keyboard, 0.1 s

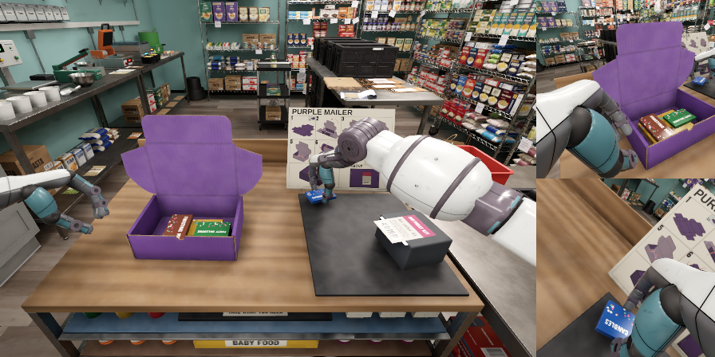R 161 466 684, 0 100 1, -32 -1 95, 30, tips 21 21 153, 22 89 155, 9 54 81. L -383 372 443, 52 85 5, -19 17 -97, 25, tips 21 -35 153, 29 -81 154, 6 -81 155. Base. Head 0 31. Camera 513, 0 52 85, 100 0 0

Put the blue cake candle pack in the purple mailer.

R> a2 r17 s2 x15
